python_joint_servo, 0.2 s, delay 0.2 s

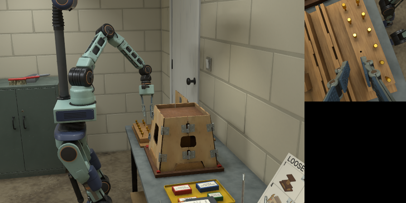R joints -62 47 -35 105 15 46 117, 425 193 131, -1 -31 -95, -100 7 -1, 30. Torso joints 406. Base. Camera 118 -1864 742, 16 96 -25, 99 -17 -2
arm.servo_j([-1.083, 0.828, -0.613, 1.830, 0.254, 0.800, 2.036])
arm.gripper.move(0.030)
torso.move(0.406)
base.move(0.000, 0.000, 0.000)

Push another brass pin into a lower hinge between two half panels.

arm.servo_j([-1.153, 0.891, -0.581, 1.804, 0.253, 0.794, 2.082])
